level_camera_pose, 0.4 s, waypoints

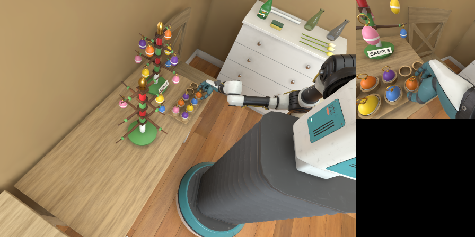R 276 852 718, -48 87 -13, -26 0 97, 33, tips 15 13 124, 15 80 125, 6 43 74, -10 40 66, -21 39 59. Base. Camera 904, 14 84 52, 99 -16 0
R569713429452587487474500597033t500500500i500500500m500500500r500500500l500500500 B500500500

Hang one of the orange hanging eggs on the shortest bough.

R568715429452587487474500597034m500500499r500500499l500500499
